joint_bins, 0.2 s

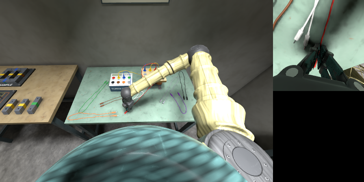R joints 87 35 58 121 68 63 151, 529 -69 17, 0 0 -100, -85 -52 0, 6. Torso joints 792. Base. Head -16 53. Camera 121 -21 812, 58 -17 -80, -28 -96 0

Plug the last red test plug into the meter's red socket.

128 128 128 128 128 128 128 1 128 128 128 128 128 128
